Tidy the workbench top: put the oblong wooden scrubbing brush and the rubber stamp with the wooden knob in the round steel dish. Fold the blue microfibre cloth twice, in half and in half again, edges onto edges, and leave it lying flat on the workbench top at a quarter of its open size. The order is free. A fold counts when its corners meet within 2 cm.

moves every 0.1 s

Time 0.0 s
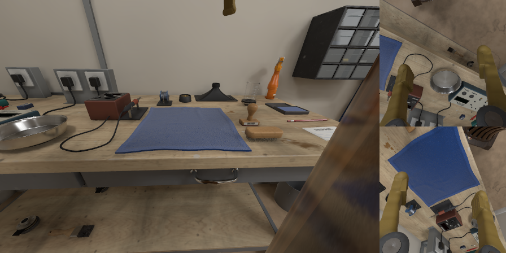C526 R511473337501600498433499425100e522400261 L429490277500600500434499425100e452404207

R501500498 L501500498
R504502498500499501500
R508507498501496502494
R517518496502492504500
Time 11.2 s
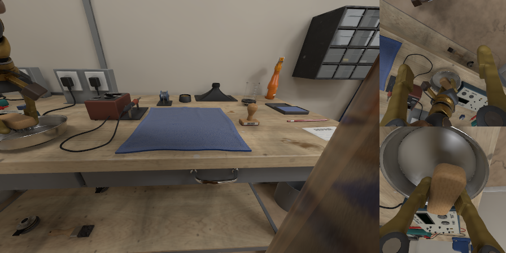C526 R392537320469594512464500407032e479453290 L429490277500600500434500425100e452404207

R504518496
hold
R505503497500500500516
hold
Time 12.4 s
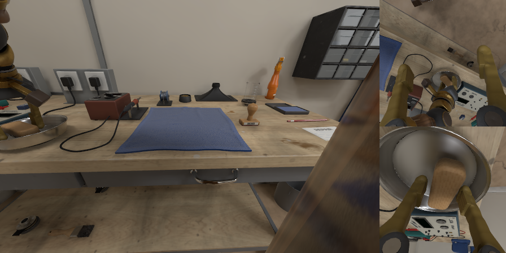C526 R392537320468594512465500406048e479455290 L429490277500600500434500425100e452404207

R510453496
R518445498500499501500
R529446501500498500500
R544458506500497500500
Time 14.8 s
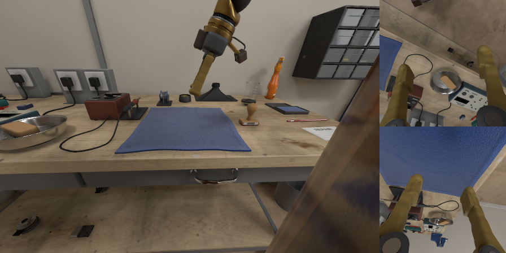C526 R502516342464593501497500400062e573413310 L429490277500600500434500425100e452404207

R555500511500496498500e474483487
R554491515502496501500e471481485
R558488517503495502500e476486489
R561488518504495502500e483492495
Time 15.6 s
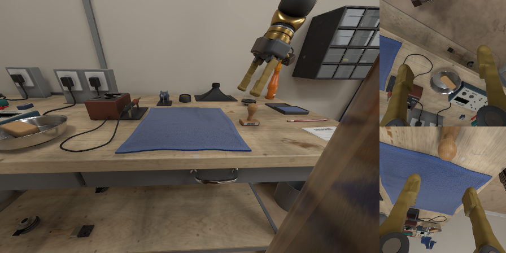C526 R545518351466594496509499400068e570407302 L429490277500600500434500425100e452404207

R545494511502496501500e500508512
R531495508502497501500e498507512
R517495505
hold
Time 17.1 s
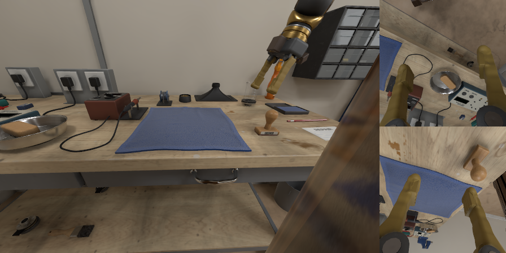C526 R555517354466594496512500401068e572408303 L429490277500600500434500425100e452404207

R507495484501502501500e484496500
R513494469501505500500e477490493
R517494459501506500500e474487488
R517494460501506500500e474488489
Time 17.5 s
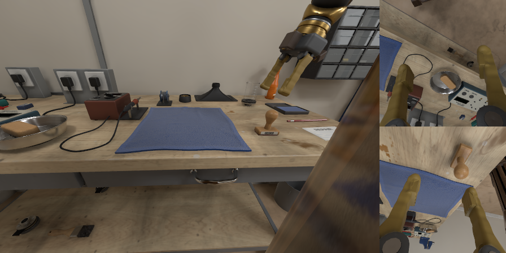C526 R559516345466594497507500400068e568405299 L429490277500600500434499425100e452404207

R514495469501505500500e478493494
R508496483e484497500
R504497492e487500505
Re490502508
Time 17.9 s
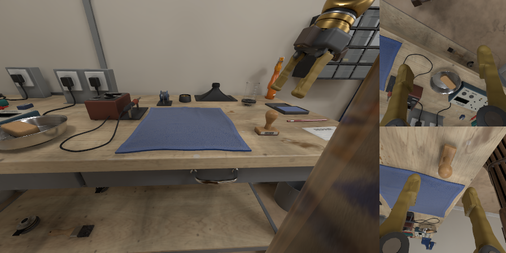C526 R562515338466594499503500400068e565402295 L429490277500600500434500425100e452404207

hold
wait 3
R502499500
R503500499
R503501499
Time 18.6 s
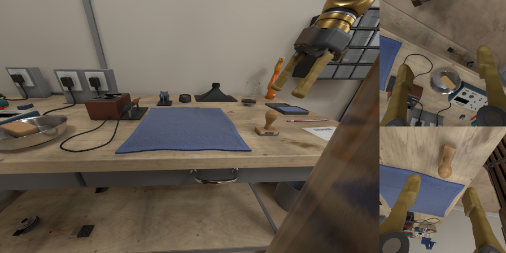C526 R562515337466594499503500400068e565402295 L429490277500600500434500425100e452404207

hold
hold
hold
R499504499e487505515
R497512499501501501500e484509522
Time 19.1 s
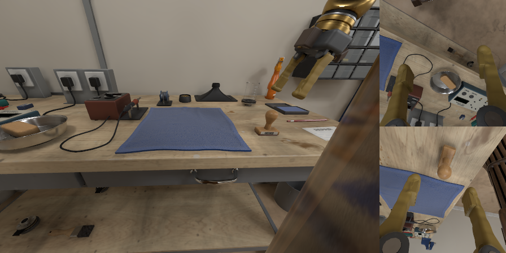C526 R562516337466594499503500400068e566402295 L429490277500600500434500425100e452404207

R493527498500501501500e482516534
R490539497e489522541
R488543498e498525540
R489539498500501500500e505524534
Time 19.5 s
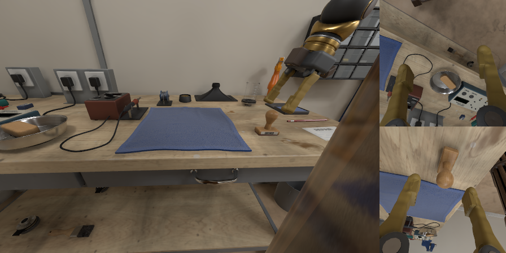C526 R559525337465594500502500400068e565407305 L429490277500600500434500425100e452404207

R492529498
R495519498
hold
R500503499
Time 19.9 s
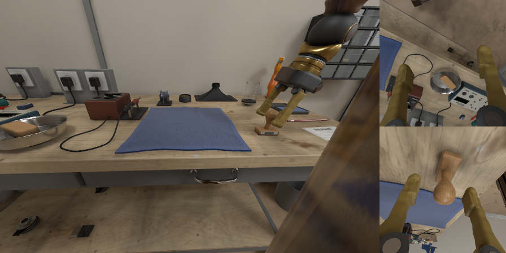C526 R556535337465594500501500400068e570412310 L429490277500600500434500425100e452404207

hold
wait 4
R503500499
hold
hold
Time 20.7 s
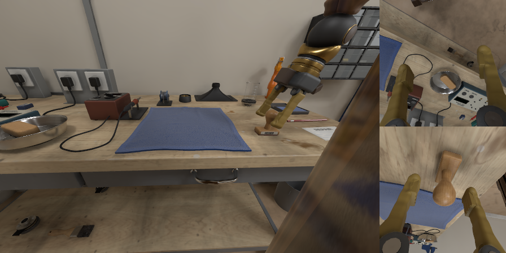C526 R556535337465594500501500400068e570412310 L429490277500600500434500425100e452404207

hold
hold
R502499499500500500460
R502499499500500500460
R502499499500500500460
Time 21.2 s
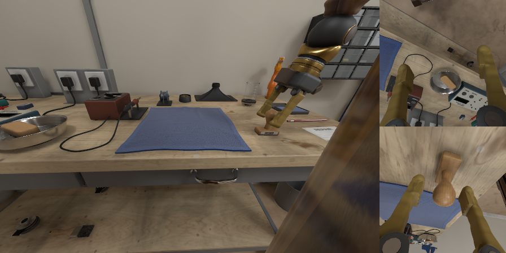C526 R556535337465594500501500400047e570412310 L429490277500600500434500425100e452404207

R502499499500500500460
R502499499500500500462
hold
R501495499
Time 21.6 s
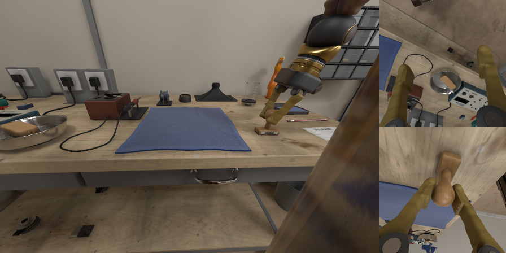C526 R556535337465594500501500400023e570412310 L429490277500600500434500425100e452404207

R500488499
R496475498
R490460498500500499500
R481449499500501498500e437474472
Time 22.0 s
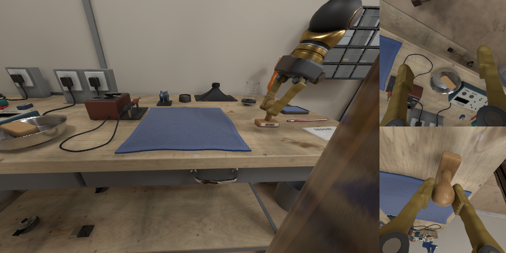C526 R553526337465594500501500400023e565408305 L429490277500600499434499425100e452404207

R470446501499503496500e416478468
R458452503499506494500e403489470
R447464504498508492500e400500472
R439477505498509491500e405511474
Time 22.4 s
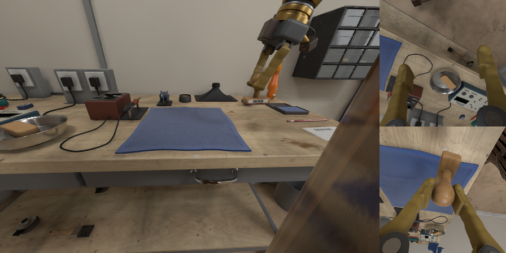C526 R539511338473596501494499400023e539401292 L429490277500600500434499425100e452404207

R435488506498510491500
R434495506498510490500
R433497507498511490500e435528481
R432498506498510491500e451525486
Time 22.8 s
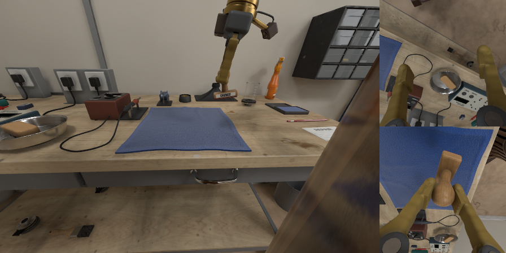C526 R517509340486599501482498402023e514406281 L429490277500600500434499425100e452404207

R432498505499510492500e466520492
R432498503499509494500e475517499
R432498502500508496500e480515506
R431498500500507498500e484515512
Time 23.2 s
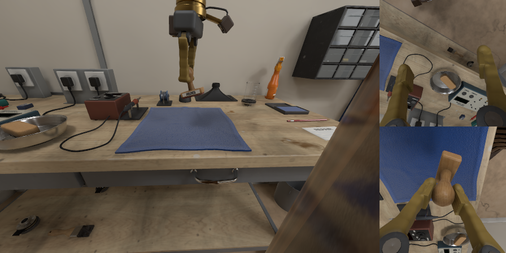C526 R496509341494600500473499404023e505410276 L429490277500600500434500425100e452404207

R430498499501506499500e486515517
R430498498501505501500e488516521
R430498497502504503500e488517524
R431498495502504505500e489518527
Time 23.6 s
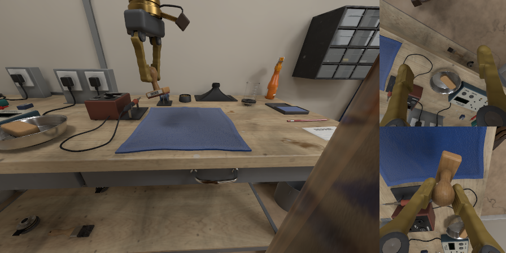C526 R473509340496600501467500405023e503412277 L429490277500600500434500425100e452404207

R431499494503503506500e488520529
R431499492503502508500e487522530
R431499492503501509500e485525530
R431499491504501510500e479529525
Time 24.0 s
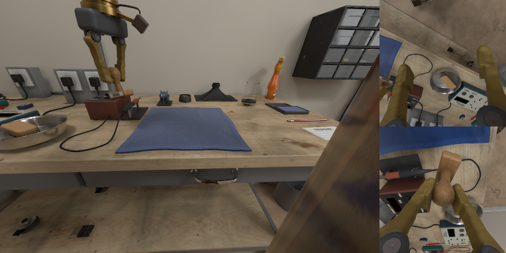C526 R446510337488599505465500406023e501415282 L429490277500600500434500425100e452404207

R431499491504500510500e476534523
R431499490504500510500e472539520
R431499490504500510500e471543521
R432501490503500510500e469549521
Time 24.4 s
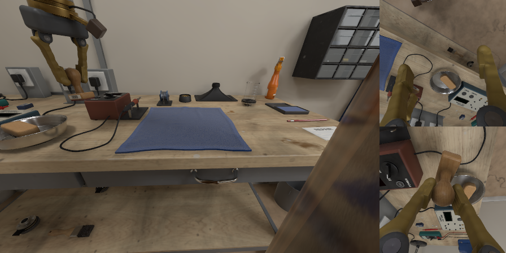C526 R423510333479597509465501406023e495422285 L429490277500600500434500425100e452404206

R433504490503500510500e468556521
R438512492503500509500
R447521493503500508500
R461525495e473570518
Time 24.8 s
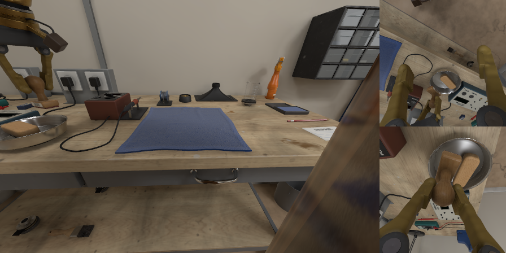C526 R404514330472595511465500406023e486436288 L429490277500600500434500425100e452404207

R477523497e481561518
R490516500
hold
hold
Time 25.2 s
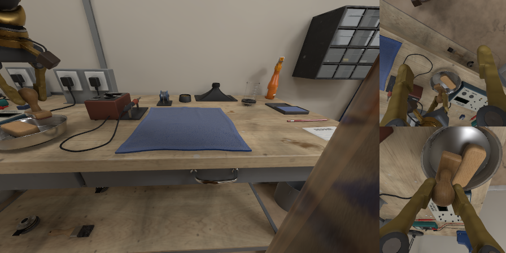C526 R396522330469594512465500406023e482446290 L429490277500600500434500425100e452404206

hold
hold
hold
R505505498500500501500
R505511498
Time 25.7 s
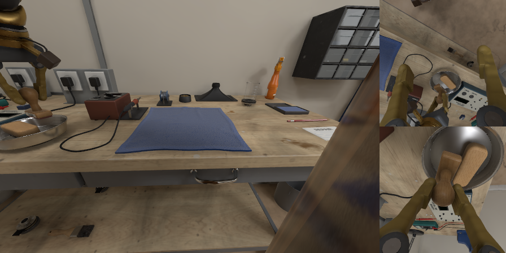C526 R396521330469594512465500406023e482446290 L429490277500600500434500425100e452404207

R505521498
R505525499500501501500
R505523499
R505517498
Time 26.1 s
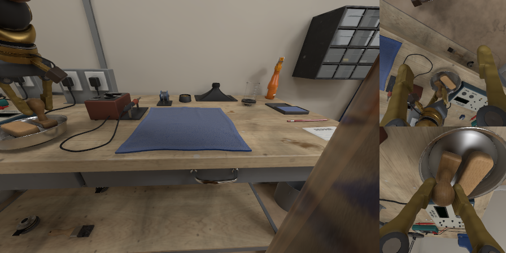C526 R396529331468594512464500407023e481449291 L429490277500600500434500425100e452404206

R505508498501500501500
R504503497501500501523
hold
R504499497
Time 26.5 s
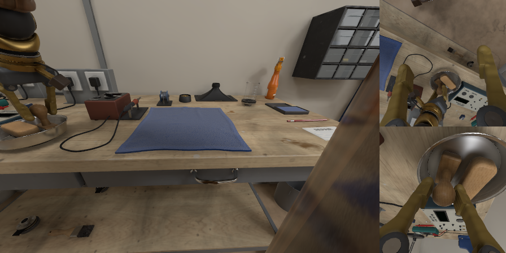C526 R396532331468594513464500407030e481450291 L429490277500600500434500425100e452404207

hold
hold
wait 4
R503499497
hold
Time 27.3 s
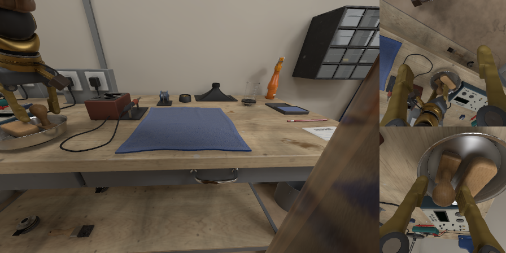C526 R396532331468594513464500407046e481450291 L429490277500600500434500425100e452404207

R504499497
hold
hold
hold
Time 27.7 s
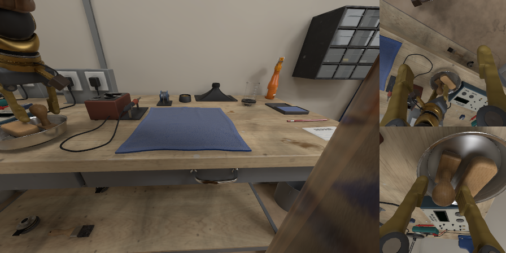C526 R396532331468594513464500407046e481451291 L429490277500600500434500425100e452404207

R505491497
R506482497499500500500
R511466495499502499500
R520456493498506498497
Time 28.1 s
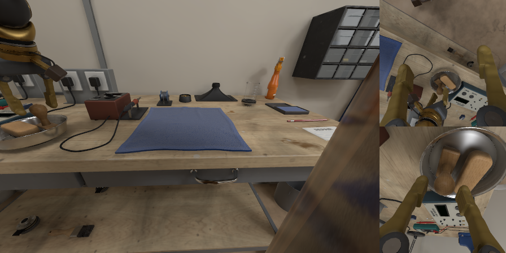C526 R397525331468594513463500407046e482447291 L429490277500600500434500425100e452404206

R531460490496512497500e510478500
R541473487494518496495e513476500
R546489486494521496500e512481503
R547500486494522496500e510486502
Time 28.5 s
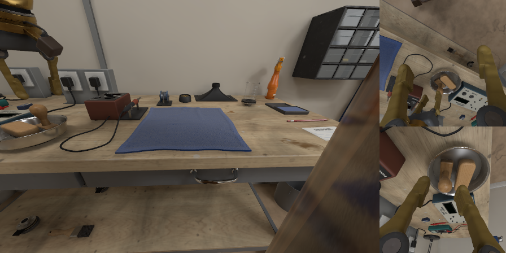C526 R410517327474596513445497416041e488432287 L429490277500600500434500425100e452404207

R547507485494523496500
R547510486494523495496
R547511486493523495500e502497501
R547511486493523495500e503498505
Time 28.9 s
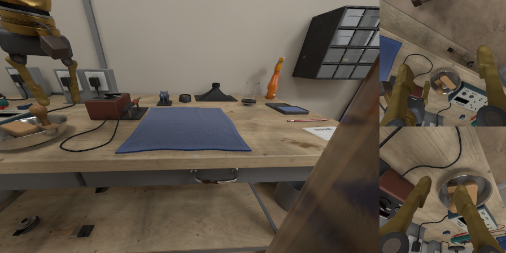C526 R425520323482598512425495434037e493424284 L429490277500600500434500425100e452404207

R547511486493523495500e504499507
R547511486494522495496
R546510486494522495500
R546510486494522495500
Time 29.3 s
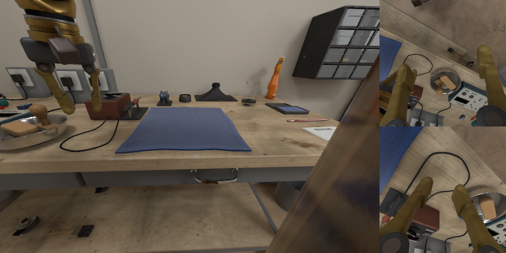C526 R438524320489599509412495453033e497419282 L429490277500600500434500425100e452404207

R546510486494523495500
R546510486494523495496
R543510486494521496500
R540509487494519496500
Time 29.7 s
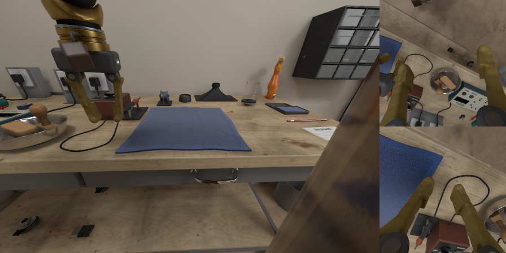C526 R453527316496600504402497479029e500415280 L429490277500600500434500425100e452404207

R531507490495515497500
R522504493497511498500
hold
R506500497
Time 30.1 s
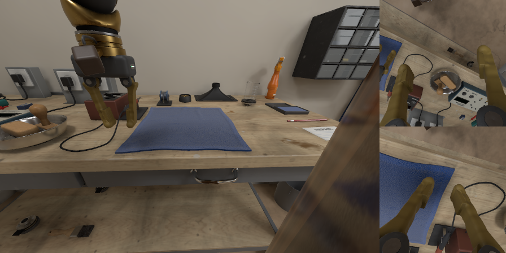C526 R462529313499600500400499494029e502414280 L429490277500600500434500425100e452404207

hold
hold
hold
R501507498
R501517498
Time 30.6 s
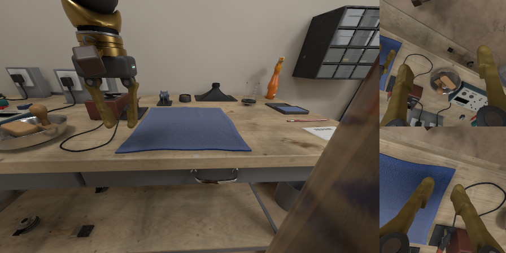C526 R462529313499600500400499494029e502414280 L429490277500600500434500425100e452404207

R501530498500500499500
R501537498
R501534498
R501525498
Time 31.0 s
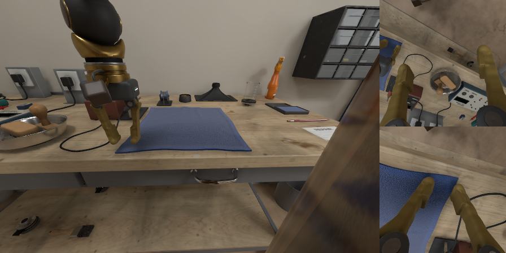C526 R462541313501600500400501494029e496421284 L429490277500600500434500425100e452404206

R501513499
hold
hold
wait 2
R501500499
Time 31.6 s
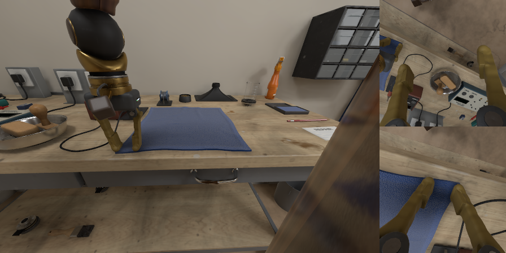C526 R462544313500600500400501494029e495423285 L429490277500600500434500425100e452404207

R502501499500500501490
R503502499
R506503499500500501490
R507503499500500500491
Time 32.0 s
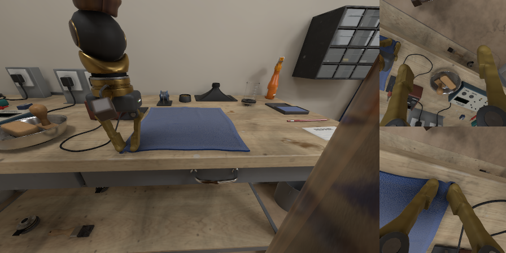C526 R462545313500600500400500494013e495423286 L429490277500600500434500425100e452404207

R508502499500500500493
R509501499499500500495
R509501499
hold
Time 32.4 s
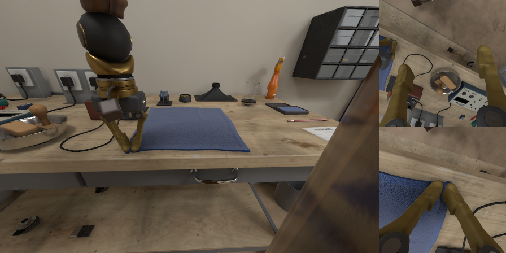C526 R465545313500600500400500494003e496422288 L429490277500600500434500425100e452404207

hold
hold
hold
R504494499
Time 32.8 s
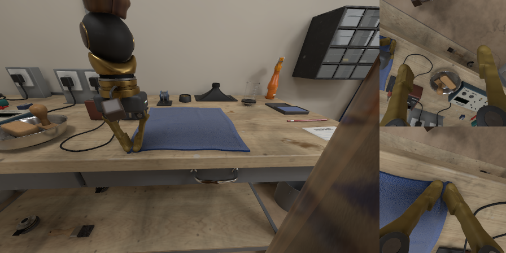C526 R465545313499600499400499493003e496422288 L429490277500600500434500425100e452404207

R506487499501501499500
R511474499
R517462499
R527456501
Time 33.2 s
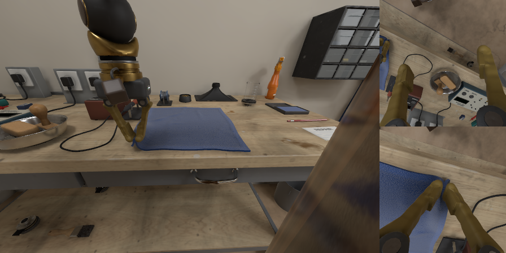C526 R468539313500600500400500494003e500417285 L429490277500600500434500425100e452404207

R537456502500500502500
R545462503499500504500
R550467503499500506500
R555475504499500507500
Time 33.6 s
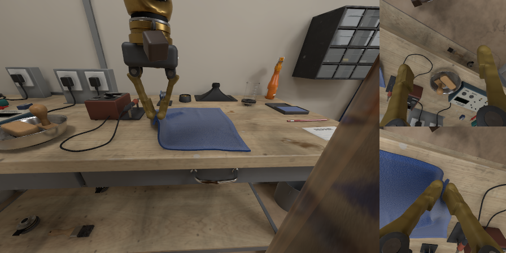C526 R483524315495600500400495494003e516405283 L429490277500600500434500425100e452404207

R558482504498500508500
R559490504496500508500
R560497504493501508500
R560505505489501508500
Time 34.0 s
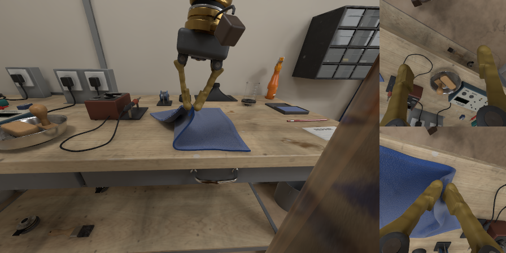C526 R503521316485599494401485495003e539400290 L429490277500600500434500425100e452404207

R558511505487502509500
R554517505487502510500
R548520504489502510500
R537518503492502509500
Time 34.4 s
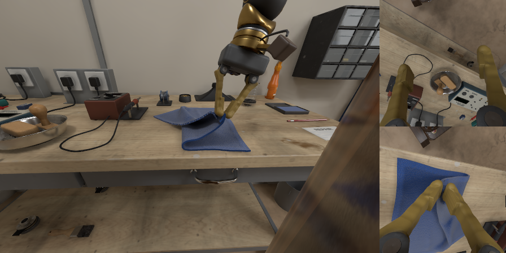C526 R517525318474595481404473500003e564406303 L429490277500600500434500425100e452404206

R526513502495501506500
R515507502
hold
hold
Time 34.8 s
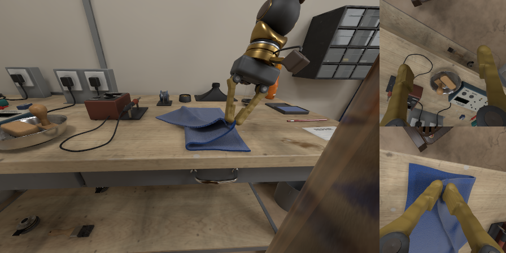C526 R524529318469592476405469502003e573411308 L429490277500600500434500425100e452404207

R502497501
hold
hold
R504504500501500502500
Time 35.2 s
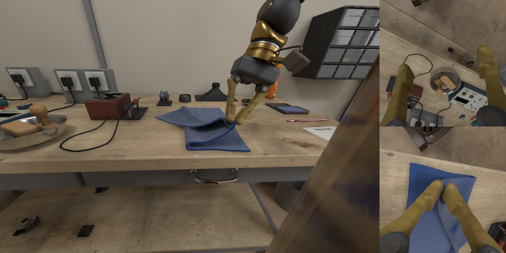C526 R524529318469592477405469502003e573411307 L429490277500600500434500425100e452404207

R507512500
R510523500502500503500
R513531500502500502500
R512530499
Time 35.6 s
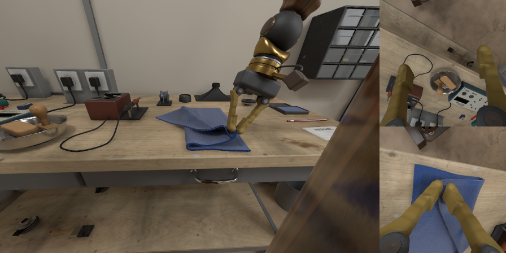C526 R526535319467592478406466501003e576416312 L429490277500600500434500425100e452404207

R509523500501501501500
R506512499
R505505499501500500521
hold
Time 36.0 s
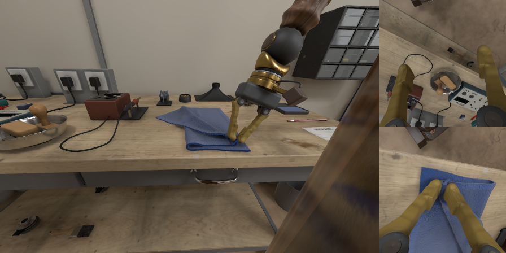C526 R528542319465591479406465502007e578421317 L429490277500600500434500425100e452404207

hold
R502499499
hold
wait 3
R504499500
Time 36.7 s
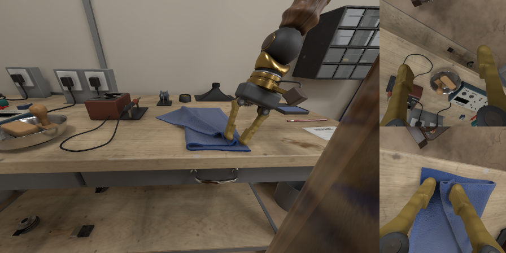C526 R528542319466592479406465501024e577421317 L429490277500600500434500425100e452404207

hold
hold
hold
hold
R504492499
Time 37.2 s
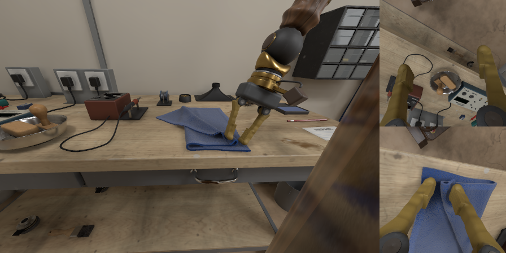C526 R528542319466592479406465501024e578421317 L429490277500600500434500425100e452404207

R506483499499500500500
R503468504498499498500
R497460511499497497500
R481466524502494495500e453479495
